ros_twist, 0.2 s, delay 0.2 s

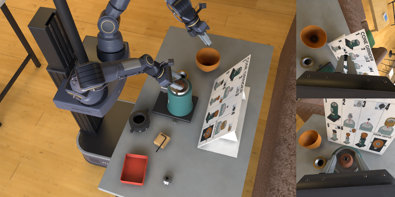R 490 -41 231, 63 23 -74, 35 -94 0, 55. L 586 141 335, 57 -6 -82, 68 -53 51, 9. Base. Camera 714 -918 1503, -22 50 -84, 96 28 -9

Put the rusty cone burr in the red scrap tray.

right_twist: {linear: {x: 0.000, y: 0.002, z: -0.001}, angular: {x: 0.00, y: 0.00, z: 0.00}}
right_gripper: {position: 0.015}
left_twist: {linear: {x: 0.000, y: 0.000, z: 0.000}, angular: {x: 0.00, y: 0.00, z: 0.00}}
left_gripper: {position: 0.000}
cmd_vel: {linear: {x: 0.000, y: 0.000}, angular: {z: 0.00}}
